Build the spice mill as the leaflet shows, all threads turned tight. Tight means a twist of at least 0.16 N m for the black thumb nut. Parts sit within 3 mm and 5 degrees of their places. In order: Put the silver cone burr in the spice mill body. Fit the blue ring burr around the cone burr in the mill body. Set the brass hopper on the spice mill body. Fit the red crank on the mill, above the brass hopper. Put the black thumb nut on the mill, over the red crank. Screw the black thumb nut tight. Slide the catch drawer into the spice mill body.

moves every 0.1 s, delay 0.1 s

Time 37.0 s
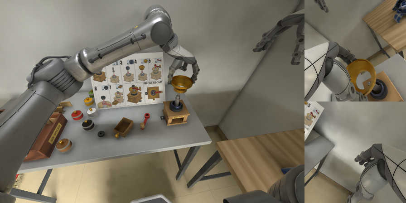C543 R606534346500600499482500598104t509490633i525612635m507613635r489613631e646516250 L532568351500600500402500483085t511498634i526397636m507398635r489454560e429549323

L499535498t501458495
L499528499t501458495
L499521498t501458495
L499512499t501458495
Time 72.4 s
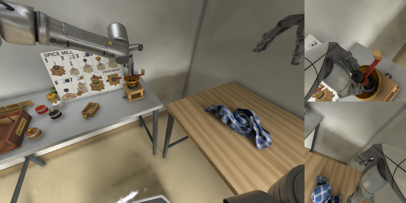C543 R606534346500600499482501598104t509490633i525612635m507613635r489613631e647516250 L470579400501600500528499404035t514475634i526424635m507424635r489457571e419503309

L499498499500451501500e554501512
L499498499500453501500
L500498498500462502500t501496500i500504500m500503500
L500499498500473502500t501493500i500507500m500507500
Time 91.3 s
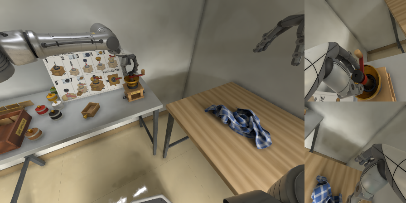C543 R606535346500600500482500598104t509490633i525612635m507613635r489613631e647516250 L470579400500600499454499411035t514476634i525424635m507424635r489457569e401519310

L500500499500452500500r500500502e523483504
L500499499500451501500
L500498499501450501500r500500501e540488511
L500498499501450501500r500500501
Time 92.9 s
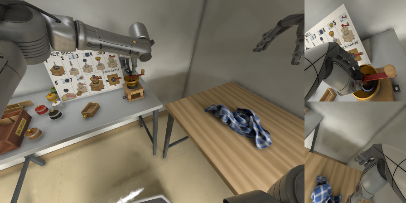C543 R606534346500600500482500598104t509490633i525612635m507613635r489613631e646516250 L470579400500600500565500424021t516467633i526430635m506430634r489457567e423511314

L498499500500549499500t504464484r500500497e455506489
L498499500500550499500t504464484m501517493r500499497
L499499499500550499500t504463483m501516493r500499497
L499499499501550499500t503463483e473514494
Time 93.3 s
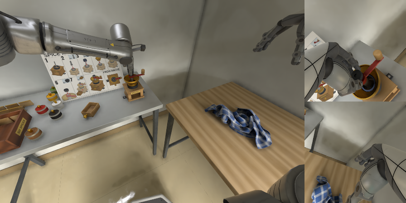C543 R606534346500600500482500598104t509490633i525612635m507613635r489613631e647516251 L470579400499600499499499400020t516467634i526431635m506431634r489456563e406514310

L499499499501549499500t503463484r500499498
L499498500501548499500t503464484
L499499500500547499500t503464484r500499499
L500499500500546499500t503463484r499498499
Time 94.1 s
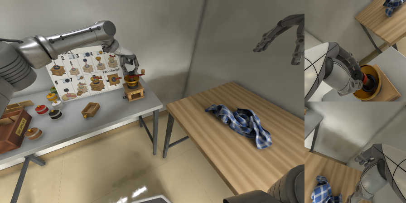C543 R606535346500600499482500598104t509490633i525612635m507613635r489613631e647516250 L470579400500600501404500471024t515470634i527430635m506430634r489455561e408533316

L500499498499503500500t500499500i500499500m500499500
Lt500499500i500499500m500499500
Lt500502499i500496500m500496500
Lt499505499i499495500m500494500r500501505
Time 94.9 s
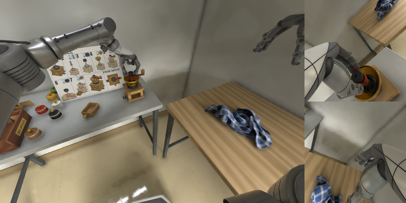C543 R606534346500600499482501598104t509490633i525612635m507613635r489613631e647516250 L470579400500600500405500468036t514476634i526424635m506424635r489457568e408532316

L500498498501468500500r500500503
L499498498501458500500e484468485
L499498498501454500500
L500499498500453500500
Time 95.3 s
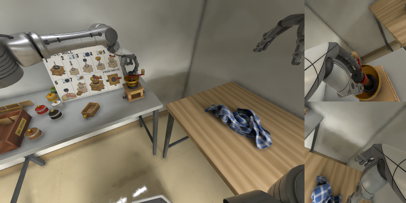C543 R606534346500600499482500598104t509490633i525612635m507613635r489613631e647516250 L470579400499600500437499423035t514475634i526424636m506424636r489457571e402520310

L501500498500453499500
L500500499501452500500
L500499499501451501500e531484506
L500498499501450501500
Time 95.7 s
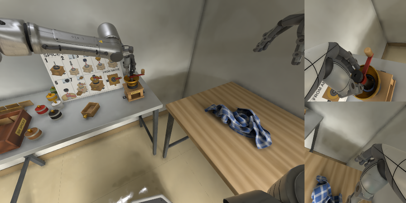C543 R606534346500600499482501598104t509490633i525612635m507613635r489613631e647516250 L470579400500600499492499400035t514475634i526424636m506424636r489457571e409511310

L500498499501450501500e545492512
L499498499501451501500
L499498499500453501500
L500499499499457501500t500497500i500504500m500503500e552508512
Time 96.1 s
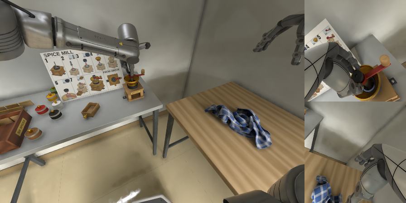C543 R606535346500600500482500598104t509490633i525612635m507613635r489613631e646516250 L470579400501600500560500420035t514475634i526424636m506424636r489457571e427509314

L500499498500467501500t501494500i500506500m500506500
L500499498500479502500t501491500i500506500
L499499498500490501500t501495500i500506500m500506500
L499499498500499501500t500501500i500505500m500505500
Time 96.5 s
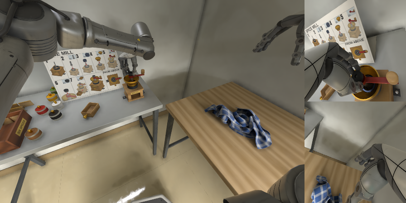C543 R606535346500600499482500598104t509490633i525612635m507613635r489613631e646516250 L470579400500600500587500451025t515470635i526430636m506429636r489457571e438511316

L499499499500508500500t501495499i499503499m500502499
L500499499499518500500t502478493i498510496m500507496r500500498
L500499498500531500500t504464486i497516494m500514493r500500497
L499499498500542500500t505459481i497520492m499518491r500500497e459494491
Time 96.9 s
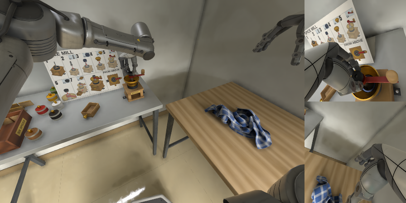C543 R606535346500600499482500598104t509490633i525612635m507613635r489613631e646516250 L470579400500600499577500437021t515469634i526431636m506431635r489457570e430510315

L498499499500547499500t505460482i497521492r500500497
L498499499500549499500t505461483r500500497e455503489
L498499499500549499500t504461482r500500497
L499499499500549499500t504461482m501517492r500499497
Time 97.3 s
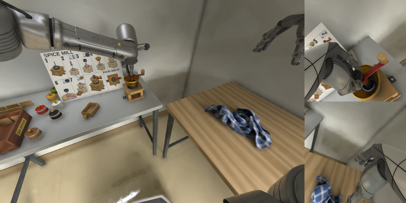C543 R606534346500600500482500598104t509490633i525612635m507613635r489613631e647516250 L470579400499600499511499401019t516468634i526432635m505432635r489457565e412510310

L499498499500549499500t504462483r500499497e471515494
L499498499501549499500t504462483r500499497
L500498499501547499500t504463483i496520492
L500498499500545499500t504464484i496519493m499516493r500499498e493542511
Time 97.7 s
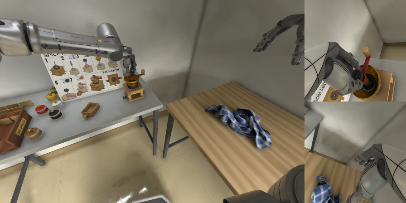C543 R606534346500600500482500598104t509490633i525612635m507613635r489613631e647516250 L470579400499600500444499417020t516468634i526432635m507431635r489455562e402517309

L499499500499545499500t504464485
L499499499499544499500t502472490i498514495m500512495
L500499499500534499500t501490498i499505499m500504499r500500501
L500499499500523499500t500501500i500500499m501500500r500501501
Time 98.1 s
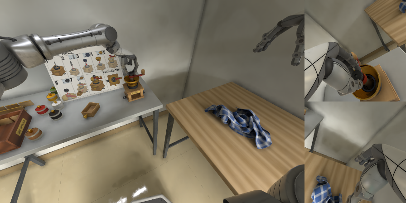C543 R606535346500600500482500598104t509490633i525612635m507613635r489613631e647516250 L470580400500600500409500459020t515468634i526432635m507431635r489455561e406532315

L500499498500512500500i500499500m500499500
L499499499499503500500i500499500
L499499498499493500500t500500499i500499500m500499499
L499499498500484500500t500502500i500497500m500497500
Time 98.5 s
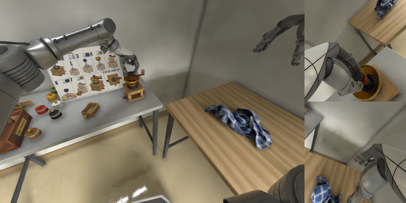C543 R606535346500600500482500598104t509490633i525612635m507613635r489613631e647516250 L470579400500600500404500472025t515471634i526430636m507430635r489455562e408534316

L499499498500471500500t499506500i500494500m500492500r500500503e482482489
L499498498500460500500i499495500m500494500r500501506
L499498498500455500500t500503500m500497500r500501506
L500499498501454500500t500499500r500501505
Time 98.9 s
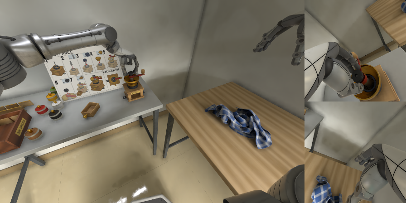C543 R606534346500600499482500598104t509490633i525612635m507613635r489613631e647516250 L470579400499600499427499432036t514476634i526424636m507423635r489456566e401523311

L500500499501453500500t500499500m500501500r500500504
L500499499501451500500t500499500e520477501
L500499499501451500500
L500498499501451500500e535487509
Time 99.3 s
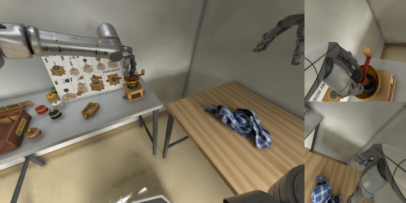C543 R606535346500600499482501598104t509490633i525612635m507613635r489613631e647516250 L470579400500600499487499401035t514475634i525424635m507424635r489457571e407513310

L499499499500450501500
L499498499500450501500
L500499499500452501500e552501513
L500499499500454502500t500498500i500502500
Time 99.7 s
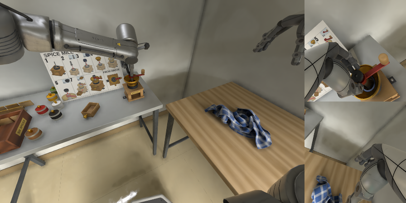C543 R606535346500600499482500598104t509490633i525612635m507613635r489613631e646516250 L470579400501600500556499417035t514475634i525424635m507424635r489456571e425511314

L500498498500464502500t501495500i500505500m500504500
L500498498500476501500t501492500i500508500m500508500
L498498498500487501500t501495500i500505500m500510500
L498499498500496501500t500501500m500504500
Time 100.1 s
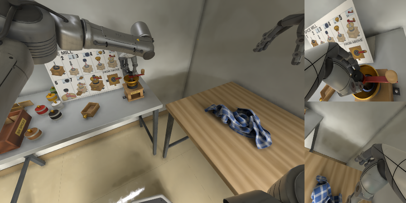C543 R606534346500600499482500598104t509490633i525612635m507613635r489613631e646516250 L470579400501600500587499450025t515470635i526429636m507429635r489456571e436513317

L499500498500506501500t501486496i499506498m500504498r500500499
L499500498500515500500t503471490i498513496m499510495r500500497e489495498
L499499499500527500500t503470489i498514495m499511494
L499499499500539500500t503470489i498515495m500512495r500500497
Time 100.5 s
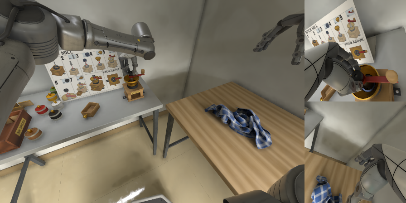C543 R606534346500600500482500598104t509490633i525612635m507613635r489613631e646516250 L470579400499600500575500434021t515468634i525430635m506431635r489456568e431511316

L498499499500546499500t503468487i498517494m500513494r500500497
L498498499500549499500t504464484i497519493m500515493r500500497e454502489
L499498499500549499500t504462483m499516493r500499497
L499499499500549499500t504463484r500499497
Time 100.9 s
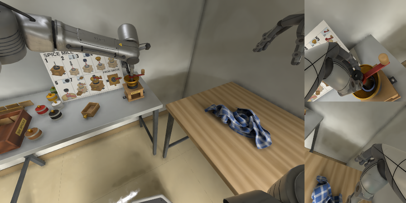C543 R606534346500600500482500598104t509490633i525612635m507613635r489613631e647516250 L470579400499600499516499401020t516468634i525431635m506431634r489456565e412511311

L499499499501549499500t504463484i497520493r500499497e469514493
L499498499501550499500t504463484r500499497
L499498500500549499500t504463484
L499498500500547499500t504464483r500499499e491541509
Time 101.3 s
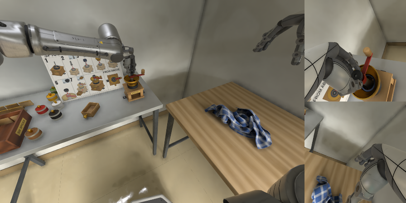C543 R606534346500600500482500598104t509490633i525612635m507613635r489613631e647516250 L470579400499600500448499415020t516468634i525431635m505431634r489455561e402518310

L499498500500547499500t503463483r500499499
L499499500500546498500t503468487i498517494m500513494
L500499499500537498500t501486496i499507498m500506498
L500498499500526499500t500501500i499500500m500499500r500501501
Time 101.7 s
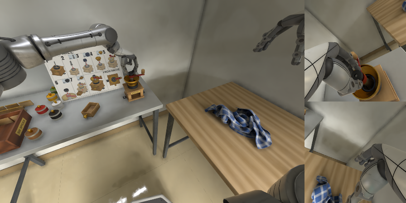C543 R606534346500600500482500598104t509490633i525612635m507613635r489613631e647516250 L470579400500600500410500457020t516468634i525431635m505431634r489454560e405533315

L500498499500514500500i500499500
Lm500499500
L499499499500501500500t500499500i500499500m500499500
Lt500501500i500498500m500498500
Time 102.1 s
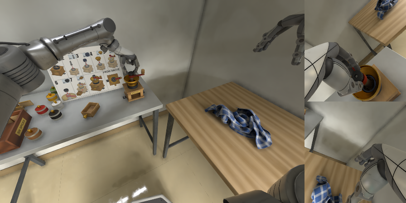C543 R606534346500600499482500598104t509490633i525612635m507613635r489613631e647516250 L470579400500600500404500473025t515471634i525429636m505430635r489455561e409535317

Lt499505499i500494499m500494500r500501502
Lt499506500i500495500m501495501r500501506
Lt499503500i500497500r500501506
L499499498500494500500m501499500r500501506
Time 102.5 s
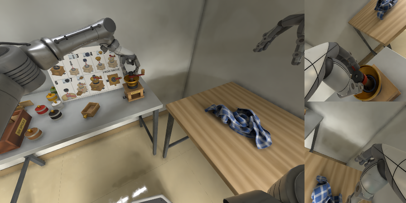C543 R606534346500600499482500598104t509490633i525612635m507613635r489613631e647516250 L470579400500600500404500473035t514476634i525423635m506424635r489456565e409535317

L499499498500487500500t500499500r500501504e491491495
L499498498500474500500r500500503
L499498498500462500500
L499499498501456500500r500500501
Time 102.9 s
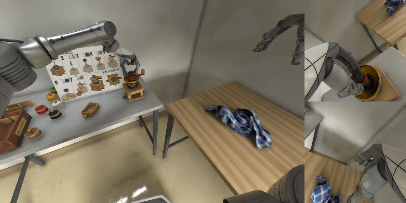C543 R606534346500600499482500598104t509490633i525612635m507613635r489613631e647516250 L470579400499600499419499441035t514475634i525423635m506424635r489456571e402528312

L499499498501454499500
L500499498501453499500
L501499498500452500500
L500500499500451500500e526484506
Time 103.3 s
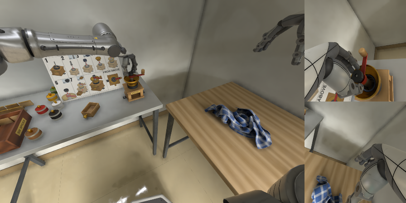C543 R606534346500600499482500598104t509490633i525612635m507613635r489613631e647516250 L470579400500600499466499406035t514475634i525423635m506424635r489457571e403516310

L500499500501451501500
L500498500501450501500
L500498499501450501500e547495513
L499499499500451501500
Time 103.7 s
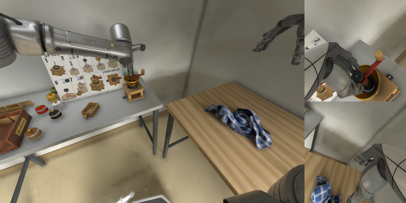C543 R606534346500600499482500598104t509490633i525612635m507613635r489613631e647516250 L470579400501600500537499407035t514475634i525423635m506424635r489457571e418512313

L500498498500454501500
L500499498500462502500t501496500i500504500m501504500e547508511
L500499498500473502500t501493500i500507500m501507500
L500499498499485501500t502490500i500510500m500510500
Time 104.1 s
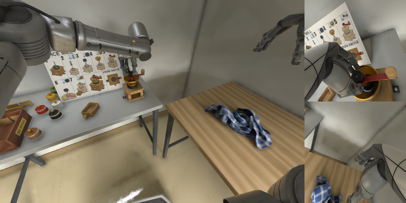C543 R606534346500600499482500598104t509490633i525612635m507613635r489613631e646516250 L470579400500600501585500448028t515472634i525427635m507428635r489457571e434514317

Lt500501500i500505500m500505500
L499500498500504500500t500498499i500501499m500502499
L499500498500513500500t502481494i499507497m499508496r500500498
L499499498500525500500t504466488i498514495m499514493r500500497
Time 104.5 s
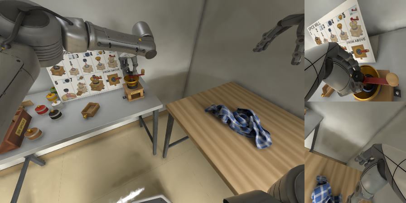C543 R606534346500600499482500598104t509490633i525612635m507613635r489613631e646516250 L470579400500600500583500445023t515470634i526431635m507430635r489457571e434514317

L499499499500537500500t505460483i497519493m499518491r500500497e465493492
L499499499500545500500t504462483r500500497
L499499499500548499500t504462483i497520493m499518492r500500497
L499499500500549499500t504463484r500500497e456507489
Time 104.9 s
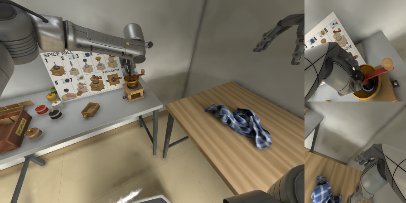C543 R606534346500600500482500598104t509490633i525612635m507613635r489613631e647516250 L470580400499600499537500407021t516468634i525431635m506432634r489457566e416512313

L499499499500549499500t504463484r500499497
L500499499500549499500t504462483m501516493r500499497
L500499499500549498500t504462483r500499497e477515495
L500499499501549498500t504463483m500516493
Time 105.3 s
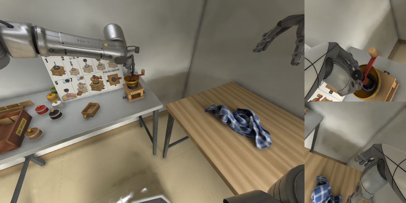C543 R606535346500600500482500598104t509490633i525612635m507613635r489613631e647516250 L470580400499600499475499403020t516468634i525431635m506432634r489456563e403517310

L500499499501547499500t504463483r500499498
L500499499500547500500t504462483
L500499499500546500500t503464485i497520493m500515493r500499499
L500499498500539499500t501482494i499510497m500507497
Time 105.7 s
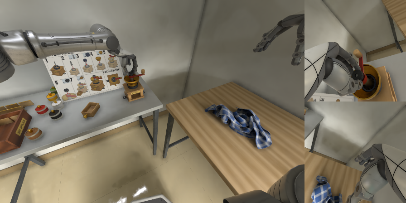C543 R606534346500600500482500598104t509490633i525612635m507613635r489613631e647516250 L470580400499600500419500441020t516468634i526431635m506433634r489455561e403529313

L500499498500528499500t500500499i500499500m500499500r500501501
L500499498499516500500t500501500r500501501
L500499498499507501500m500499500
L499499498500497501500t500499500i500499500
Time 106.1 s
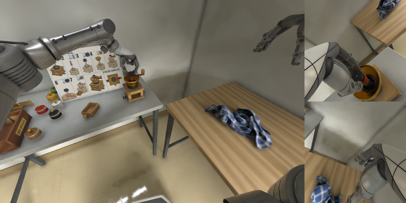C543 R606535346500600499482500598104t509490633i525612635m507613635r489613631e647516250 L471580400501600500404501474025t515472634i526429635m506431635r489455561e409534317

L499499498500488501500t500499500i500498500m500498500e493492496
L498499498500476500500t500503499i500495500m500495500r500500501
L499499498500464500500t499504500i500495500m501494500r500501505
L499498498500457500500i500497500r500501506e488467486
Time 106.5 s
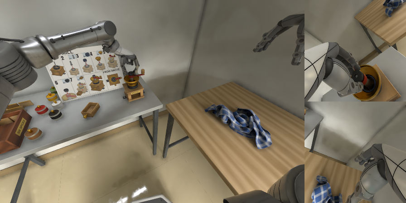C543 R606534346500600499482500598104t509490633i525612635m507613635r489613631e647516250 L470580400500600500413500450030t515473634i526426635m506427635r489455562e403528312

L500498498500454500500t500501500r500501506
L500499498501453500500r500500505
L500500498501452500500
L499499499501451500500r500500502
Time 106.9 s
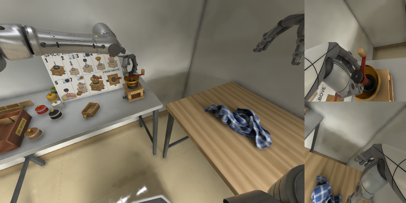C543 R606534346500600499482500598104t509490633i525612635m507613635r489613631e647516250 L470580400500600499471499404035t514475634i526424635m507424635r489456570e404514309

L499499499501450501500e532487508
L500498499501450501500
L500498499501451501500e547494513
L499499500500451501500
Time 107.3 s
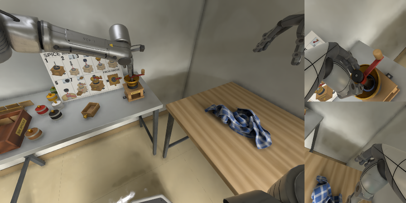C543 R606535346500600499482500598104t509490633i525612635m507613635r489613631e647516250 L470580400501600500533499406035t514475634i526424635m507424635r489456571e418510312

L499498499500452501500
L500499498500460502500t500498500i500503500m500503500e549508511
L500498498500471502500t501495500i500507500m500506500
L499498498500483501500t501492500i500509500m500509500
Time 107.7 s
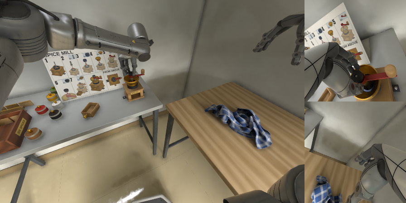C543 R606535346500600499482501598104t509490633i525612635m507613635r489613631e646516250 L470580400500600500584500446029t515473634i526427635m507427635r489456571e436511316

L499499498500492501500t501491501i500505500m500504501
L499499498500502501500t500501500i500501500m500499500
L499499499500511501500t501487496i499507498m500506497r500500499
L499500499500522500500t503473489i497515494m499514493r500500497
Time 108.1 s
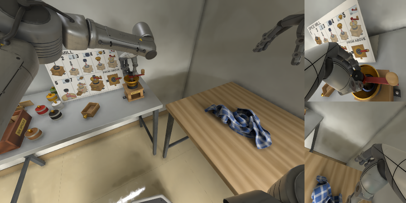C543 R606535346500600500482500598104t509490633i525612635m507613635r489613631e646516250 L470579400500600500586500448024t515470634i526430636m507429635r489456571e436512316

L498499499500535500500t504463483i497520492m499518491e466493493
L498499499500544499500t504464484m499517492r500500497
L498498499500547499500t504463484i497520493m500517493r500500497
L498498499500549499500t504463484r500500497e456505489
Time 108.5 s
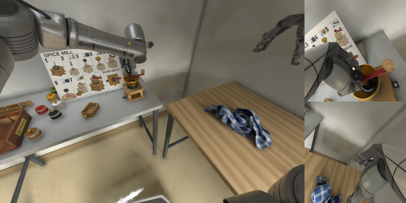C543 R606534346500600500482500598104t509490633i525612635m507613635r489613631e646516250 L470580400499600499548500412020t516468633i526432635m506432634r489456567e419510313

L499499499501550499500t504463484r500500497
L499499499501550499500t504463483r500499497
L499499499500549499500t504463483r500499497
L499499499500548499500t504463483
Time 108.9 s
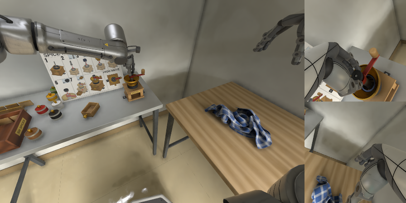C543 R606534346500600500482500598104t509490633i525612635m507613635r489613631e647516250 L470580400499600500478500402020t516468633i526432635m507432635r489456563e404514309

L499498499500546499500t504463484m499518492r500499498
L499498499500545499500t504463484e497540512
L499499499500546499500t504463484r500499499
L499499499500542498500t502477492i498512496m500511496
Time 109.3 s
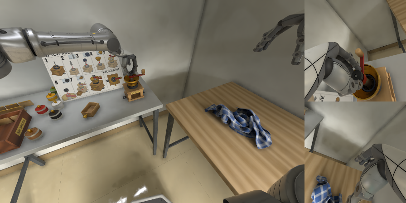C543 R606535346500600500482500598104t509490633i525612635m507613635r489613631e647516250 L470580400499600500422499437020t516468634i526432635m506432635r489455561e402528313

L500499499500532499500t500496499i500502499m500502499
L500498499500520500500t500501500i500499500m500499500r500501501
L499499499499509500500
Li500499500m500499500
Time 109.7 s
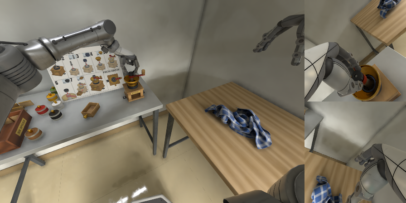C543 R606535346500600499482500598104t509490633i525612635m507613635r489613631e646516250 L470580400500600500404500473024t515471634i527430635m506430635r489455561e409535317

Lt500500499i500499500m500499500
Lt500503500i500496500m500496500
Lt499506500i499493500m501493500r500501504
Lt499504501i499495500r500501506
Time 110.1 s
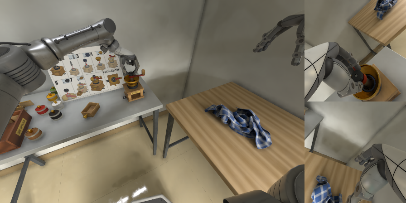C543 R606535346500600499482500598104t509490633i525612635m507613635r489613631e647516250 L470580400500600500404500473029t515472633i527427635m506427635r489455562e409535317

L500498498500497500500i499498500m501498500r500501506
L500498498500491500500r500500505
L499499498501481500500t500499500e485489492
L499499498501468500500r500500502
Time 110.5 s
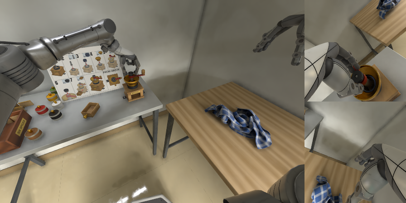C543 R606535346500600499482500598104t509490633i525612635m507613635r489613631e647516250 L470580400500600500407500465036t514476634i526424636m507424635r489456569e405532315

L498499498500458500500
L500499498500454499500r500500501
L500499498501453500500e504467492
L500499498501452500500
